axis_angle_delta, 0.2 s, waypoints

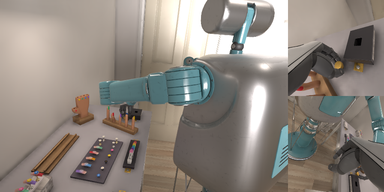R 424 -186 165, 0 0 -100, -51 86 0, 10, tips 15 29 124, 15 65 125, 6 43 74. L 604 96 23, 0 0 -100, -99 -10 0, 23, tips 15 -27 124, 24 -65 125, 6 -65 126. Base. Camera -248 594 532, 76 -55 -35, -57 -82 7

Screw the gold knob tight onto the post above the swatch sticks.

right position: 0.0 0.0 0.0; thumb: -0.1 0.0 0.0; index: 0.0 0.1 0.0; middle: 0.0 0.0 -0.1
left position: 0.0 0.0 0.0; gripper: 0.7; thumb: 0.0 0.1 0.0; index: 0.0 0.5 0.0; middle: 0.0 0.0 -0.1
base: 0.0 0.0 0.0
